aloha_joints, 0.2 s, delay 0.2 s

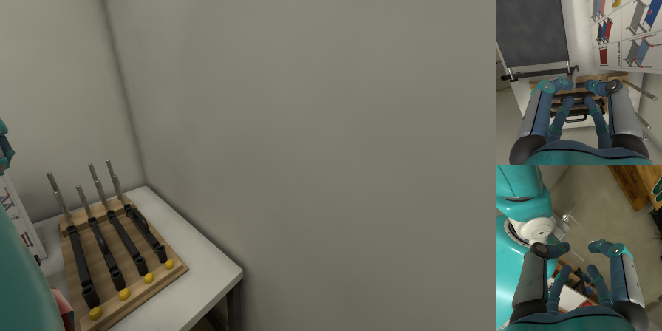R joints 145 65 -18 114 21 112 144, -82 -307 709, -1 -19 -98, -100 0 1, 40, tips 0 -27 123, 27 0 123, 0 27 123, -27 0 123. L joints 18 138 -90 114 -53 37 91, 28 657 285, -20 2 -98, -61 78 14, 27, tips 0 20 123, 20 0 123, 0 -20 123, -20 0 123. Torso joints 608. Base. Head 43 23. Camera 143 62 439, 67 63 -39, 68 -73 0
[0.321, 2.408, -1.578, 1.995, -0.932, 0.645, 1.591, 0.21, 0.000, 0.020, 0.123, 0.020, 0.000, 0.123, 0.000, -0.020, 0.123, -0.020, 0.000, 0.123, 2.535, 1.138, -0.323, 1.995, 0.371, 1.962, 2.511, 0.32, 0.000, -0.027, 0.123, 0.027, 0.000, 0.123, 0.000, 0.027, 0.123, -0.027, 0.000, 0.123, 0.608, 0.000, 0.000, 0.000, 0.749, 0.401]

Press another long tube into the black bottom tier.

[0.424, 2.340, -1.608, 1.841, -0.977, 0.710, 1.315, 0.21, 0.000, 0.020, 0.122, 0.021, 0.000, 0.122, 0.000, -0.020, 0.123, -0.020, 0.000, 0.123, 2.537, 1.136, -0.324, 1.990, 0.369, 1.964, 2.513, 0.32, 0.000, -0.027, 0.123, 0.027, 0.000, 0.123, 0.000, 0.027, 0.123, -0.027, 0.000, 0.123, 0.607, 0.000, 0.000, 0.000, 0.746, 0.401]
